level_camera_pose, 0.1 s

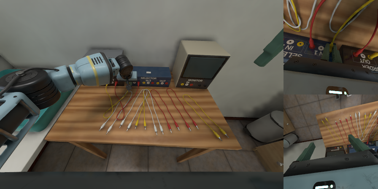R 334 109 199, 0 100 0, -100 0 0, 110. L -82 433 479, 1 91 40, -100 0 3, 10. Base. Head 0 49. Camera 480, 0 75 66, 100 0 0
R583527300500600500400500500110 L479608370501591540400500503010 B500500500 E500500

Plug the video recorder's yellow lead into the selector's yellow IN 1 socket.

L479608369501591540400500503000
